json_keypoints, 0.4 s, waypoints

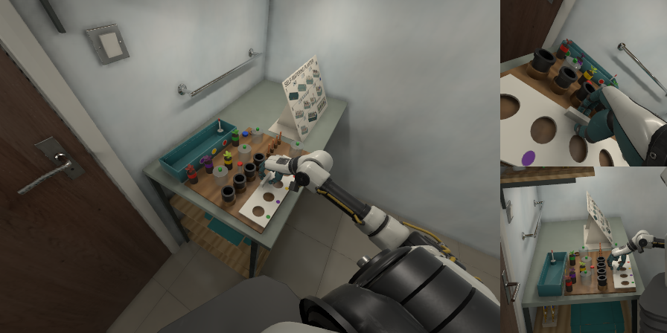R 461 -330 42, 23 12 -97, 85 46 26, 20, tips 15 29 125, 23 64 125, 6 65 125, -10 40 66, -21 39 59. Base. Head -28 45. Camera 87 -43 623, 59 -33 -74, -47 -88 2
{"arm": {"points": [433.9, -344.6, 158.4, 444.1, -339.3, 37.2, 478.4, -320.9, 47.6], "thumb": [15.2, 29.1, 124.6], "index": [23.5, 64.2, 125.4], "middle": [6.2, 64.8, 124.8], "ring": [-9.6, 40.3, 65.8], "little": [-21.5, 39.3, 59.2]}, "base": [0.0, 0.0, 0.000], "head": [-0.489, 0.786]}

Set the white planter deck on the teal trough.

{"arm": {"points": [434.2, -344.5, 158.6, 453.0, -334.5, 40.0, 470.1, -325.4, 45.2], "thumb": [18.2, 51.1, 119.6], "index": [23.4, 63.0, 125.4], "middle": [6.2, 64.7, 124.8], "ring": [-9.6, 40.2, 65.5], "little": [-21.3, 39.4, 59.2]}, "base": [-0.1, 0.0, 0.000]}
